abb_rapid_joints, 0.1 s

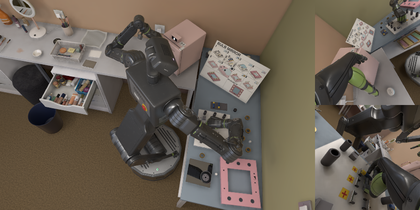R joints 50 60 -85 89 126 -73 -129, 306 -240 20, -4 32 -95, -69 68 26, 5, tips 18 32 106, 18 61 108, 6 44 66, -10 42 58, -22 40 53. L joints -16 57 57 138 101 -101 -7, 260 342 309, -1 0 -100, -78 63 0, 96, tips 15 12 123, 21 -106 124, 4 -106 125, -13 -107 122, -28 -104 102. Torso joints 444. Base. Camera -333 -567 1441, 27 41 -87, 83 -56 0
T_ROB_R: MoveAbsJ [49.9,60.2,-84.6,88.5,126.0,-73.5,-128.7], vmax, fine, tool0;
T_ROB_R: g_MoveTo 5.4;
T_ROB_R: Set_thumb [17.6,32.4,105.5];
T_ROB_R: Set_index [18.4,61.2,107.6];
T_ROB_R: Set_middle [6.4,44.4,66.0];
T_ROB_R: Set_ring [-9.8,41.7,58.3];
T_ROB_R: Set_little [-21.9,40.5,53.2];
T_ROB_L: MoveAbsJ [-16.3,57.3,57.1,137.8,100.5,-101.2,-7.2], vmax, fine, tool0;
T_ROB_L: g_MoveTo 96.0;
T_ROB_L: Set_thumb [15.0,12.0,123.1];
T_ROB_L: Set_index [21.1,-105.7,124.2];
T_ROB_L: Set_middle [4.0,-106.2,125.3];
T_ROB_L: Set_ring [-12.6,-106.9,121.5];
T_ROB_L: Set_little [-28.1,-104.4,102.2];
Set_torso [444.0];
Set_base [0.0,0.0,0.0];

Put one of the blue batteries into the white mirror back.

T_ROB_R: MoveAbsJ [50.1,60.3,-84.5,88.9,126.0,-73.6,-128.4], vmax, fine, tool0;
T_ROB_R: g_MoveTo 6.2;
T_ROB_R: Set_thumb [17.8,31.8,105.8];
T_ROB_R: Set_index [18.4,61.3,107.6];
T_ROB_R: Set_middle [6.4,44.4,66.1];
T_ROB_R: Set_ring [-9.9,41.7,58.3];
T_ROB_R: Set_little [-21.6,40.5,53.4];
